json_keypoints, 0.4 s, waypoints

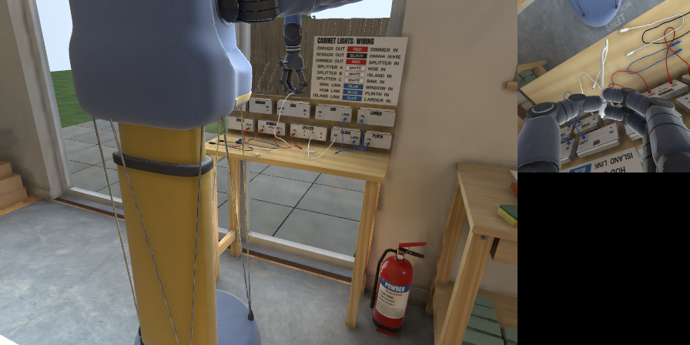R 549 -224 1141, 9 -5 -99, 56 83 1, 1, tips 0 -14 159, 15 8 160, -15 12 161. Camera -963 -661 1377, 86 34 -37, 38 -93 1
{"arm": {"points": [537.4, -218.1, 1260.5, 542.8, -232.6, 1141.0, 554.7, -214.8, 1141.3], "thumb": [0.0, -14.1, 158.8], "index": [15.2, 7.6, 160.3], "middle": [-15.2, 12.0, 160.8]}}

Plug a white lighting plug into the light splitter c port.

{"arm": {"points": [545.9, -228.8, 1362.8, 554.7, -241.3, 1243.3, 561.5, -222.5, 1243.6], "thumb": [0.0, -3.6, 152.3], "index": [15.2, -0.8, 154.9], "middle": [-15.2, 2.5, 155.3]}}
